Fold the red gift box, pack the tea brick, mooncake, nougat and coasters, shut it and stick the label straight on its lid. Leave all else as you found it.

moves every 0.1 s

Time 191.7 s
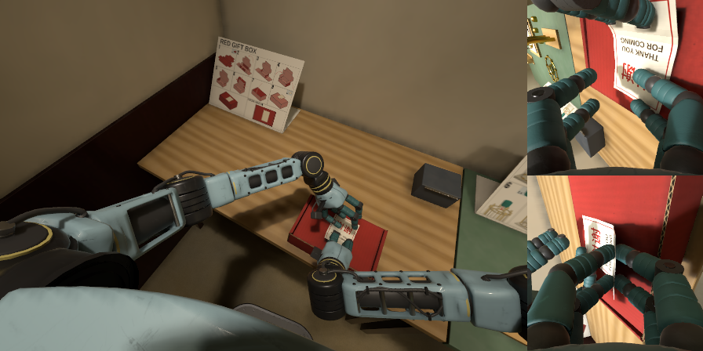C555 R554650301539567563464574443000t518494630i519506630m481504631r481492630e602584256 L564647318561569462441572537035t519525631i519474631m481475631r481525631e464595303 E520554

L501508498
hold
L499503499t500503501
L499502499r500503501
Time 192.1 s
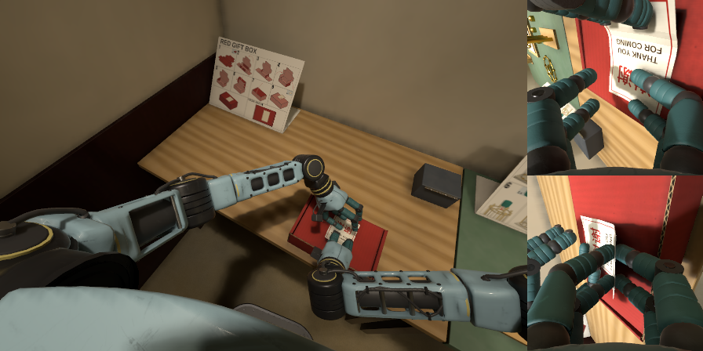C555 R554650301539567563464574443000t519494630i519505630m481504631r481493630e602584256 L565650317561569462441572537032t519523630i519474631m481475631r481523630e466595303 E520554

Lt500504501r500504501
Lt500505501r500505501
Lt500506501r500505502
Rt500507497i500490495m500489495r500511495 Lr500506502
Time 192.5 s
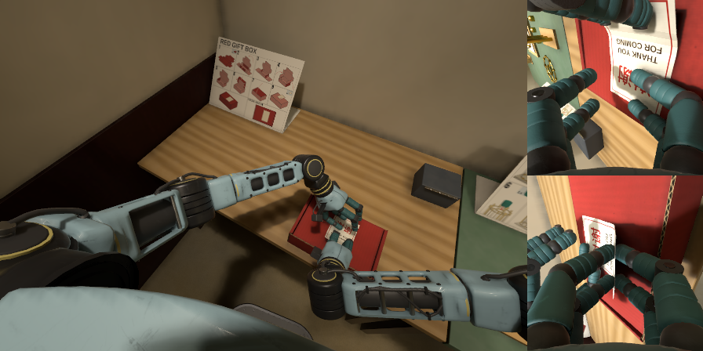C555 R554650301539567563464574443000t519494630i519505630m481505631r481493630e602584256 L565650317561569462441572537032t519523630i519474631m481475631r481523630e466595303 E520554

Rt500503499i500496498m500496498r500504498 L499503499t500507501r500507502
Rt500499500i500501500m500501500r500499500 L499504499
Rt500497500i500503500m500503500r500497500 Lt500508501
Rt500495500i500505500m500505500r500495500 Lt500508502r500508502
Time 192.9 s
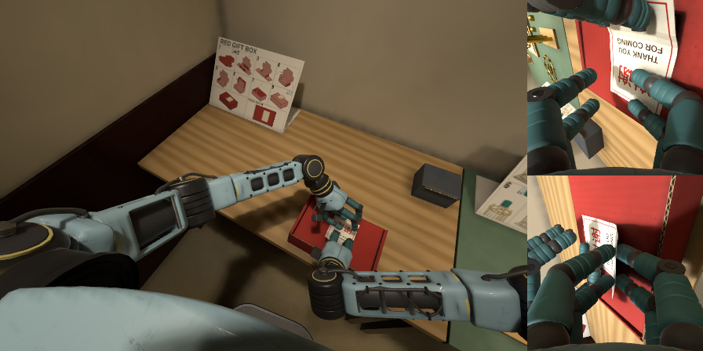C555 R554650301539567563464574443000t519492631i519508631m481507632r481491630e602584256 L565650318561569462441572537033t519523630i519474631m481475631r481522630e466595303 E520554

R500499499t500490500i500510500m500512499r500489500 L499504499t500509502r500509502
Ri500511500m500510500r500492501 Lr500510502
Rt500495500i500509499r500496500 Lt499509502
Ri500506499m500502500r500499501 Lt499510502r500511502
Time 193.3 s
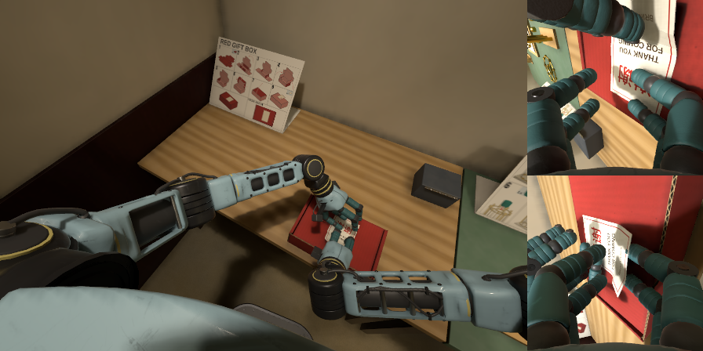C555 R555650301539567563464574444019t519483631i519519631m481517631r481483631e603584256 L565650317561569462441572536033t519523631i519474631m481475631r481522631e466595303 E520554

Lr500512502
Lt499511502
R498499497i500501500 Lr500513502
R497499495499500500500i500499500
